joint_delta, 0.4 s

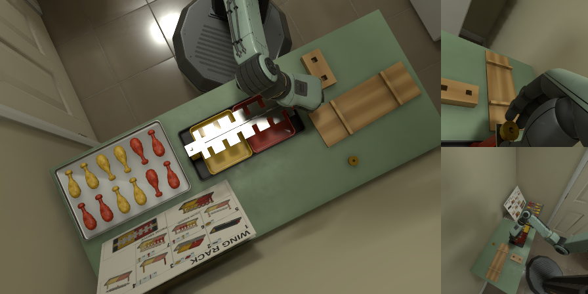R joints -25 9 103 37 -101 -69, 422 300 1016, 1 1 -100, -26 97 0, 30, tips 19 32 148, 31 81 150, 8 80 150, -13 48 80. Torso joints 833. Base. Camera 720 199 2028, -11 -5 -99, -31 95 -1

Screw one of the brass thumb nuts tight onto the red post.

R498528464515454433501t500500500i500500500m500500500r500500500 B500500500
